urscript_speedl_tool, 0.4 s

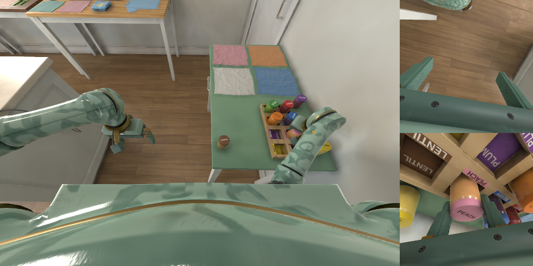R 460 551 305, 26 91 33, -79 0 61, 48. L -242 469 215, 0 100 0, -100 0 -1, 110. Base. Head 0 62. Camera 1433, 0 88 47, 100 0 0

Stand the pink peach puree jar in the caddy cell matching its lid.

speedl(in_tool([0.001, 0.001, 0.005, 0.00, 0.00, 0.00]), a=5) # right
rq_move(97) # right
speedl(in_tool([0.000, 0.000, 0.000, 0.00, 0.00, 0.00]), a=5) # left
rq_move(0) # left
set_base([0.000, 0.000, 0.000])
set_head([0.00, 0.00])
